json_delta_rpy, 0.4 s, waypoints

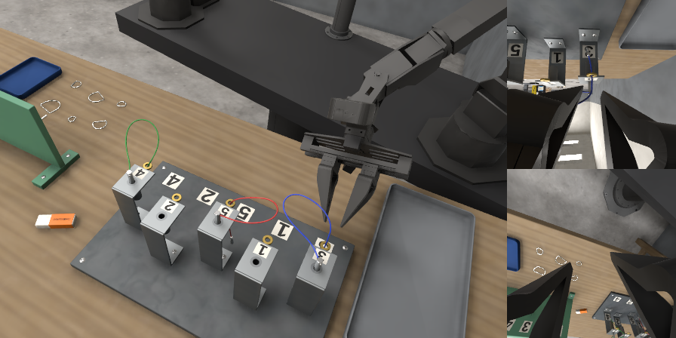R 329 -262 1051, 11 11 -99, -72 69 -1, 46. L 533 336 995, 82 23 -52, -11 96 24, 22. Camera 833 384 1408, -55 -34 -76, -59 80 6

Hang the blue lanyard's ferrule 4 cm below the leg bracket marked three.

{"right": {"position": {"x": 0.0, "y": 0.1, "z": -0.2}, "rotation": {"roll": -0.1, "pitch": 0.0, "yaw": 0.1}}, "left": {"position": {"x": -28.3, "y": -8.7, "z": 3.8}, "rotation": {"roll": -2.1, "pitch": 6.9, "yaw": -0.3}}}
